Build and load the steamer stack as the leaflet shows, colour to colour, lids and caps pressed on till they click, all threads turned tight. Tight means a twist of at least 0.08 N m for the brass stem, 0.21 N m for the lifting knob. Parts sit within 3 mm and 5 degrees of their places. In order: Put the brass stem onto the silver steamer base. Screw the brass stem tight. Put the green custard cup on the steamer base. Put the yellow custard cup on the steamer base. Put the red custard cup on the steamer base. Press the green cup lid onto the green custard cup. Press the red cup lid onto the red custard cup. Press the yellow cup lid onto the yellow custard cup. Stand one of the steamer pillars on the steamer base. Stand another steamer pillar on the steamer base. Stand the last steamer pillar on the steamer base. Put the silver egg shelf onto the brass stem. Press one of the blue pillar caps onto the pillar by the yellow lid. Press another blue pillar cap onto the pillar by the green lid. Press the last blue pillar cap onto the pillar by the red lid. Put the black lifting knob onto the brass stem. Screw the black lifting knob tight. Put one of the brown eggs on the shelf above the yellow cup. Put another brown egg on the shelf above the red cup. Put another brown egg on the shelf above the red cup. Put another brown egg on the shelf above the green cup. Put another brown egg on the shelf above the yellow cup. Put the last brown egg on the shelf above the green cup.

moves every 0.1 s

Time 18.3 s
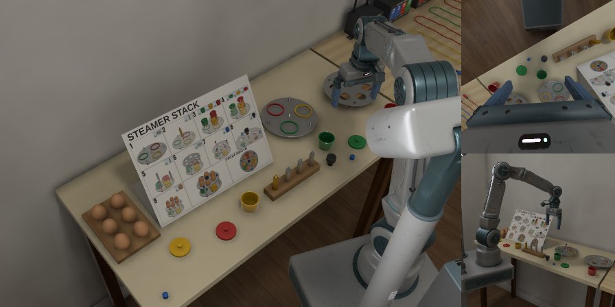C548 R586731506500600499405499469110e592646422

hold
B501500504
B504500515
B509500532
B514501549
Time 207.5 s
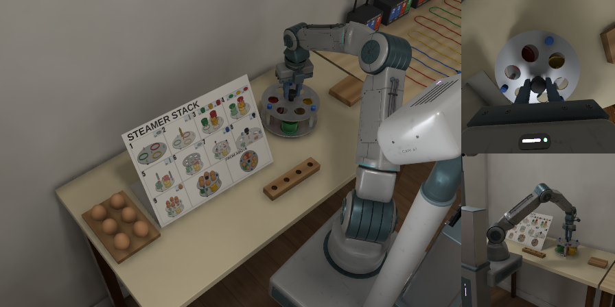C548 R549768554500600500596500530030e592674485

hold
R501500501500501500500
R501501501500510500500
R501502500500521500500
R500502500501538500500
R500502500501551500500
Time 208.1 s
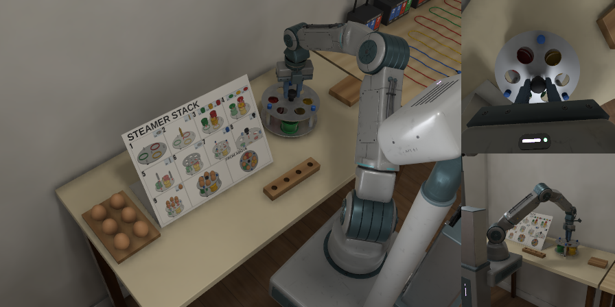C548 R549769554500600500600500503030e590673485

R500502500501559500500
R500503500501561501500
R500503500501561501500
R500503501501561501500
R500503501501562501500
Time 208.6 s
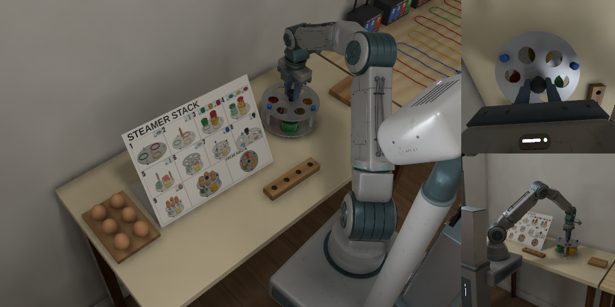C548 R549769554500600499555499416030e581671482

R500503501501562501500
R500503501502562500500
R500503501502561500500
R500503501502561500500
R500503501502562500500
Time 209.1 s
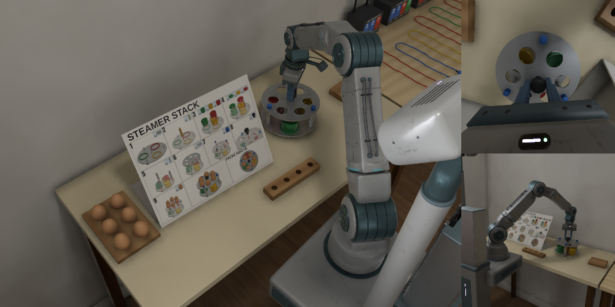C548 R549769553500600499455499411030e573669480

R500503501502562500500
R500503501501562499500
R500503501501561499500
R500503501501561499500
R500503501501561499500
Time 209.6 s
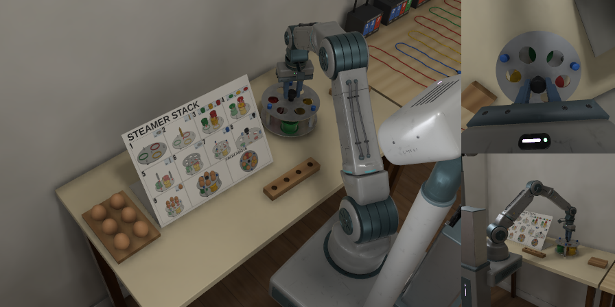C548 R549769553499600500400499495030e565669478

R501503501501562499500
R501503501501562500500
R500503500501562500500
R500504500500561500500
R500504500500561500500
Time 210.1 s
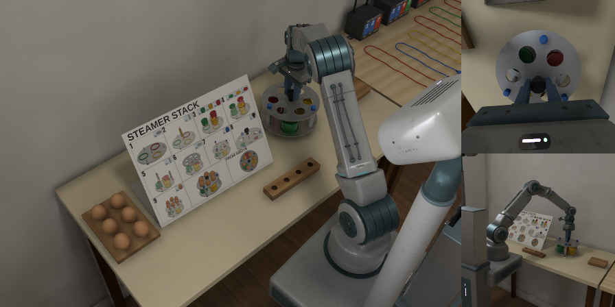C548 R549769554500600500446500584030e556670476

R500504500501562500500
R500504500501562500500
R500504500501561500500
R500504500501561500500
R500503500501562500500
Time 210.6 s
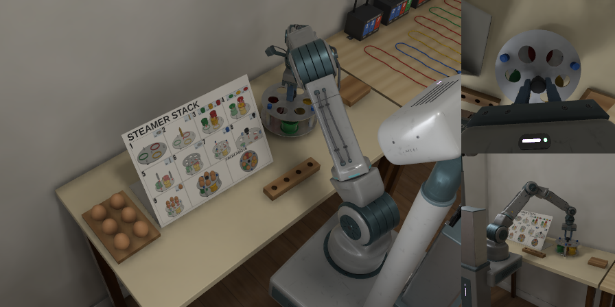C548 R549769554500600499545501589030e547673474

R500502500501561500500
R500501499501552500500
R500501499501540499500
R500500499500524499500
hold
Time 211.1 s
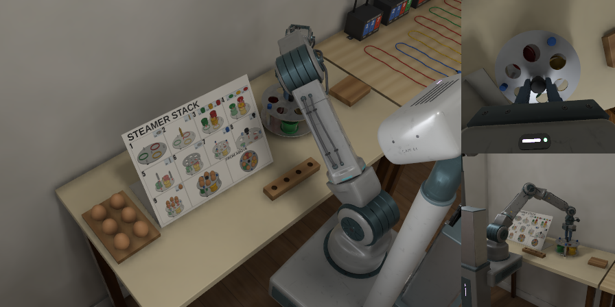C548 R550769554500600500595500531030e541676473

R500500499500503499500
hold
hold
R500500499500500499512
hold
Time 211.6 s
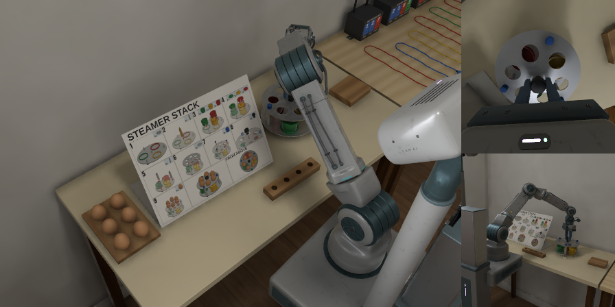C548 R550769554500600500596500529031e540676473

hold
hold
R500500501500495500500
R500500502500484500500
R500500502500469500500
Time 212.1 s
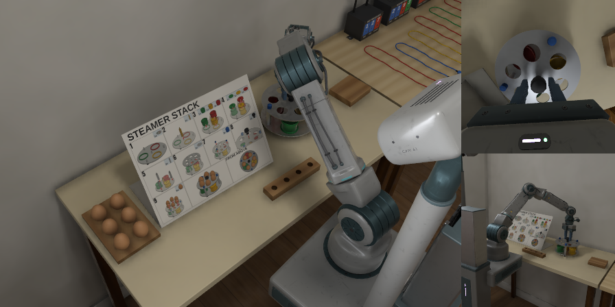C548 R549770554500600500593500537042e541676473

R501500501500452500500
R501500500500441500500
R501500500499436499500
R500500500499435499500
R500500500499435500500
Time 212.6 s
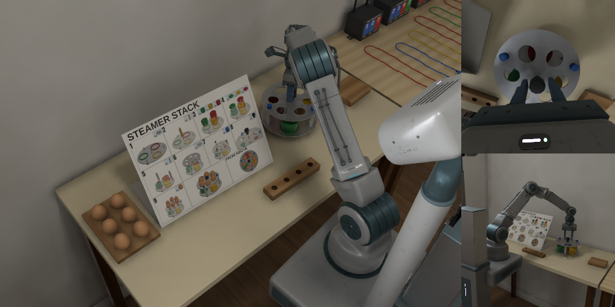C548 R550770554501600500521500598042e549673475

R500499500499436500500
R500500500500435500500
R499500500500435500500
R501500499499435500500
R501500500499435499500
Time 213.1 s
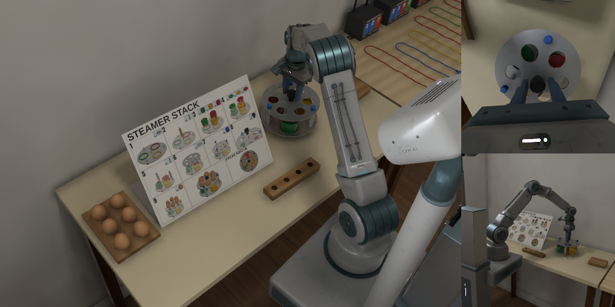C548 R550769554500600500421500562042e558670476

R500500500499435499500
R500500500500436500500
R500499500499436500500
R501500500499435499500e521499505
R500500500499435499500
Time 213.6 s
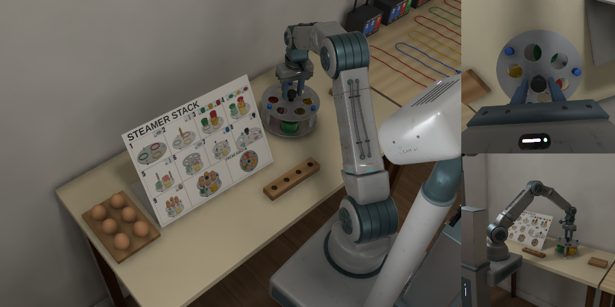C548 R550769554500600500410500456042e568669479

R500500500500435500500
R500500500499435500500
R500500499499435500500
R500500500499435499500
R500500500500436500500
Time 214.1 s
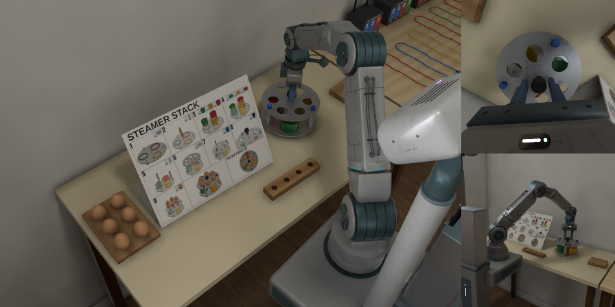C548 R550769554500600500501500400042e577670481

R500500500500436500500
R500500499499435500500
R500500500499435499500
R500500500499435500500
R500500500500435500500
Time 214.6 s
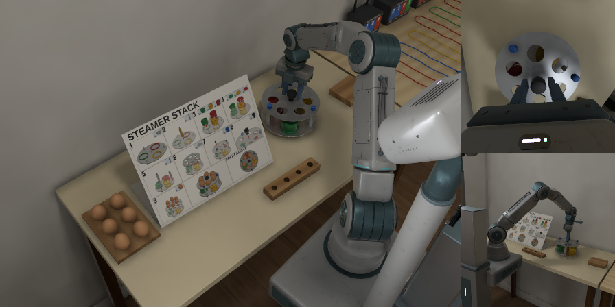C548 R549769554500600500590499457042e585672484

R500500500500440500500
R500501499500451500500
R500500500499467500500
R500500500500483500500
hold
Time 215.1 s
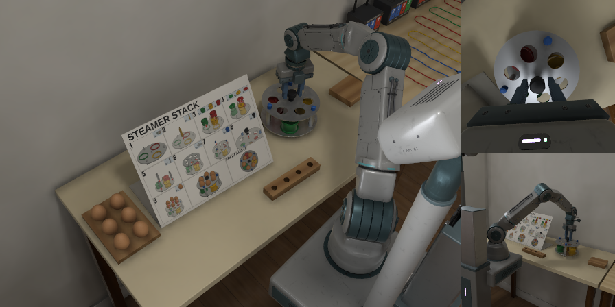C548 R550769554500600500596500529042e591674485

hold
hold
R500500500500500500460
R500500500500500500460
R500500500500500500460
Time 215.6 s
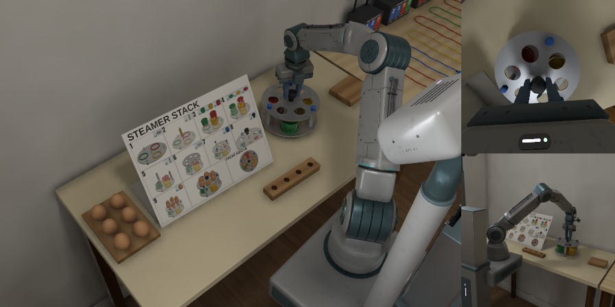C548 R549769554500600501596500530030e591674485

hold
R501500500500501500500
R501501500500511500500
R501502500500523500500
R501502500500540500500
R501502500500554500500
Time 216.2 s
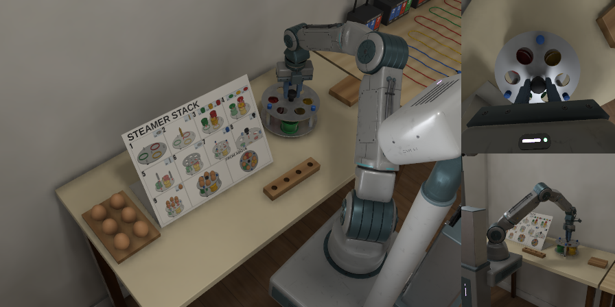C548 R549769554500600500600500501030e589673485

R500502500500563500500
R500502500501566500500
R500502500501566500500
R500502500501566501500
R500502501501566501500
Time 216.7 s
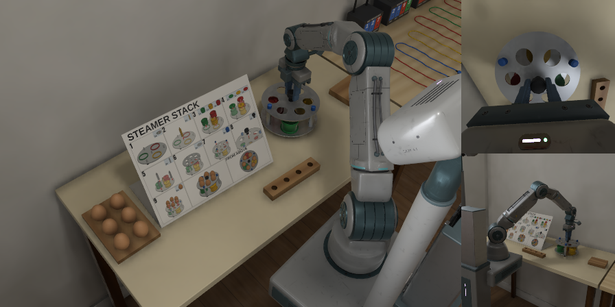C548 R550769554500600499546499411030e580670482

R500503501502565500500
R500503501502565500500
R500503501502566500500
R500503502502566500500
R500503502502566500500
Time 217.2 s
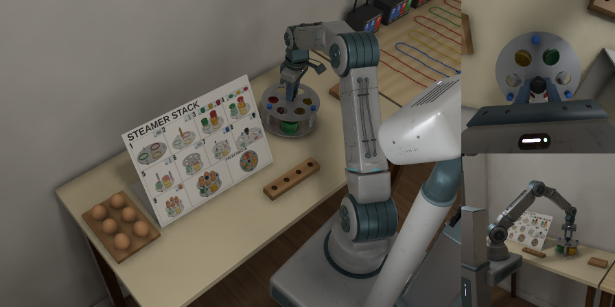C548 R550769553500600499440499420030e571669480

R500503502502566499500
R500503502502566499500
R500503502501565499500e484501497
R500503502501565499500
R500503502501566499500
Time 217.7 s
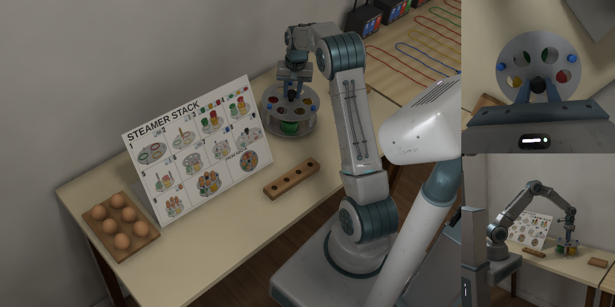C548 R549769553499600499402499519030e563669478

R501503502501566499500
R501503502501566499500
R501503502501566500500
R501504502501566500500
R501504502501566500500
